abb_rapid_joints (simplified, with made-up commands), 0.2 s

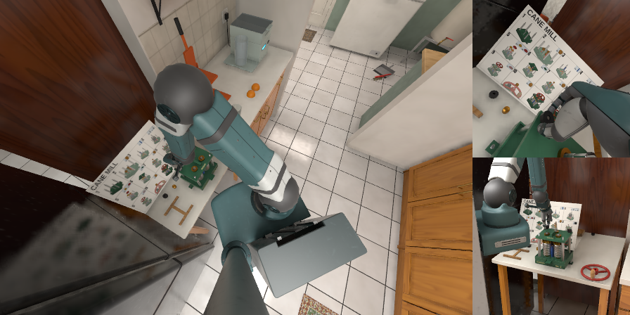R joints -42 37 129 -23 0, 395 327 186, 0 0 -100, 74 67 0, 15, tips 17 26 124, 15 69 125, 7 43 74. Torso joints 858. Base. Camera -2 151 929, 41 -15 -90, -35 -94 0
MoveAbsJ [-42.4,37.1,129.4,-23.4,0.0], v10, fine, tool0;
g_MoveTo 15.2;
Set_thumb [16.9,25.7,124.3];
Set_index [14.7,68.5,125.0];
Set_middle [6.6,43.4,74.0];
Set_torso [858.3];
Set_base [0.0,0.0,0.0];

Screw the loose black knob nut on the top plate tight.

MoveAbsJ [-42.4,37.1,129.3,-23.4,0.0], v10, fine, tool0;
g_MoveTo 18.3;
Set_thumb [6.8,24.8,124.3];
Set_index [23.3,69.9,125.0];
Set_middle [6.6,43.3,73.7];
Set_base [-0.1,0.0,0.0];
